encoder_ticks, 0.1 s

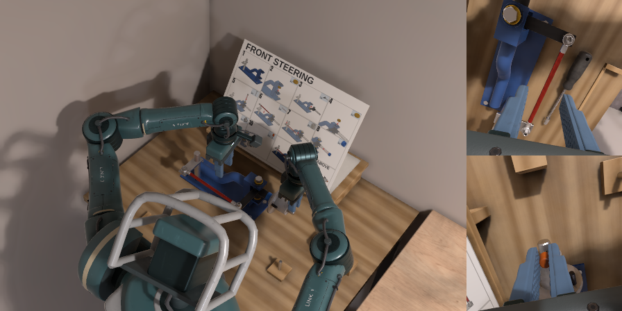R joints 97 -12 -105 41 -73 85 140, 551 74 116, 0 0 -100, -100 -2 0, 11. L joints 110 51 -99 97 -77 95 -35, 472 261 204, 0 0 -100, -98 -17 0, 38. Torso joints 376. Base. Camera -382 -438 1533, 51 40 -76, 64 -77 2
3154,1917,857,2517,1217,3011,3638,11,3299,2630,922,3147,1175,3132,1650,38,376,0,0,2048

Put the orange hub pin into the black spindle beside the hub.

3142,1913,851,2511,1211,3001,3636,0,3298,2629,921,3144,1175,3132,1648,38,376,0,0,2048
